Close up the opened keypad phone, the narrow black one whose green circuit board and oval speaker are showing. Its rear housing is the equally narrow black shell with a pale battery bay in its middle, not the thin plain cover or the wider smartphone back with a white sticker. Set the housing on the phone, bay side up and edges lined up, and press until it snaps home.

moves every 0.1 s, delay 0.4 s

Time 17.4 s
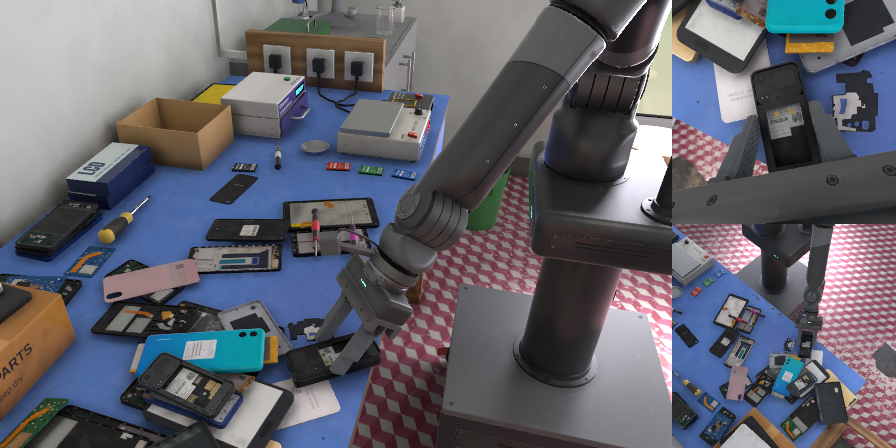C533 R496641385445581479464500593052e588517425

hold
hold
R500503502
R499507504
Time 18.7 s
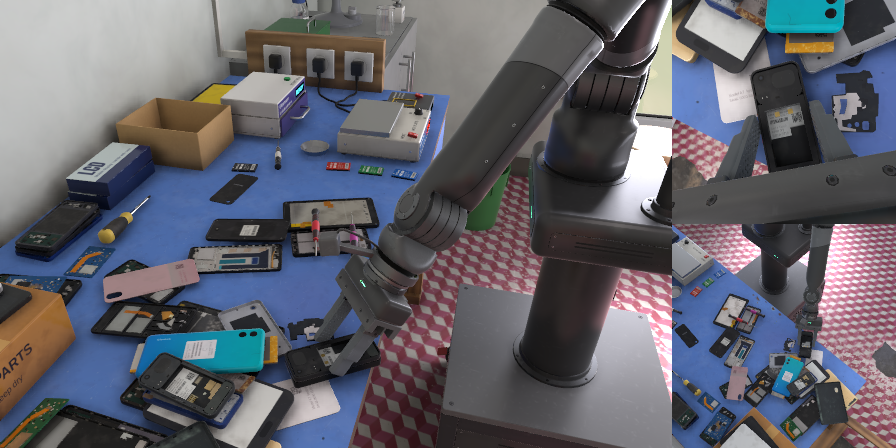C533 R496642385445581479464500593057e587517425

R502484501500500500517
R506470503
R510458504
R515450506
R516451507
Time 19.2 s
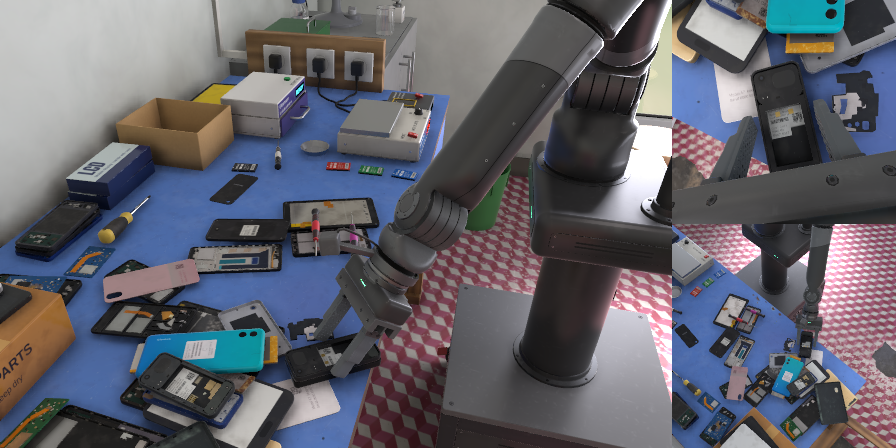C533 R496641385446581479464500593061e587516426

R514461505
R510475504
R505488502
hold
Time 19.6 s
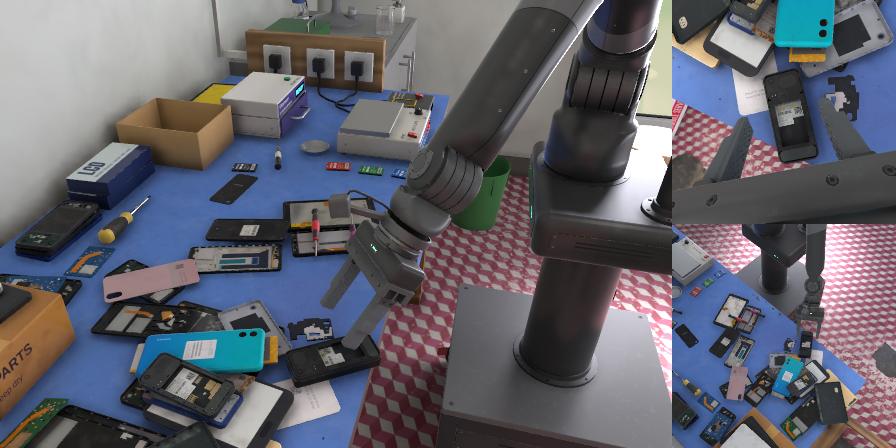C533 R500626386446581479464500593075e588504438

hold
hold
hold
hold
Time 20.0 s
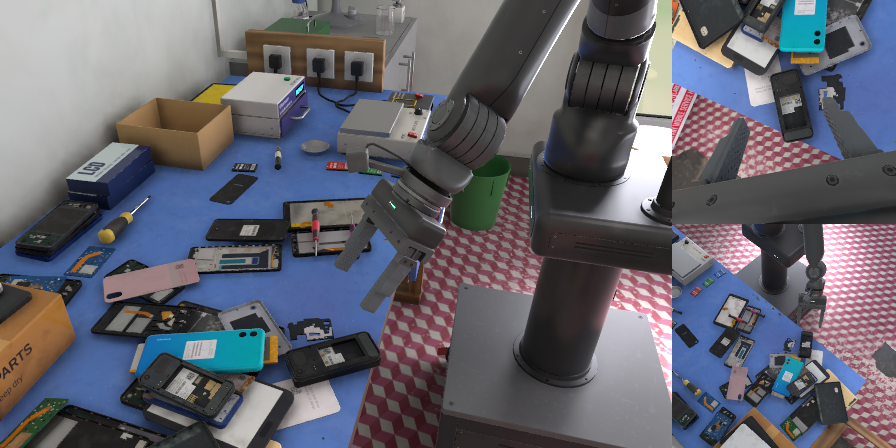C533 R505614388446581479464500593078e590496449

hold
hold
hold
hold
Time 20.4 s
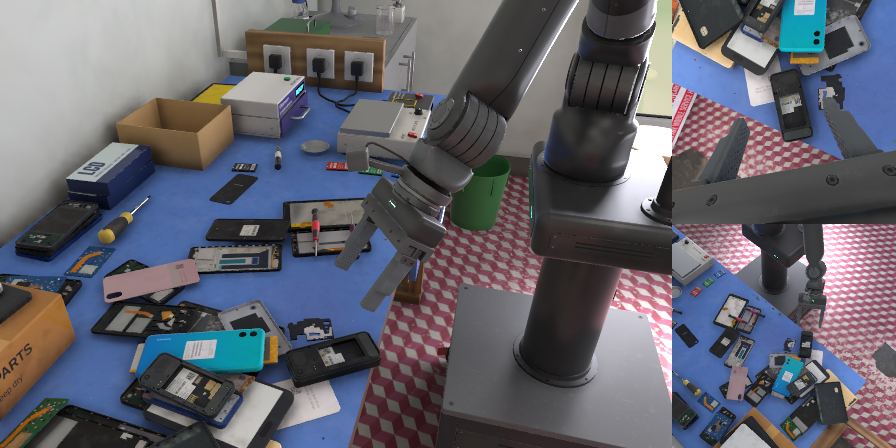C533 R504614388446581479464500593078e590496449

hold
hold
hold
hold
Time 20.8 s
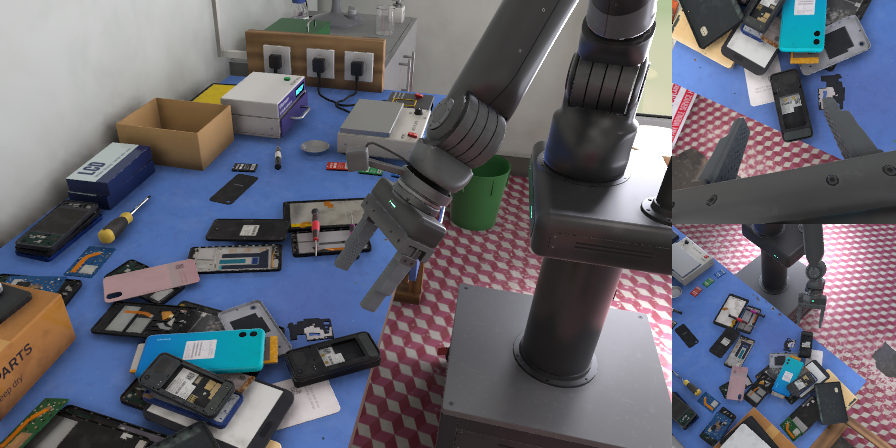C533 R504614388446581479464500593078e590496449

done
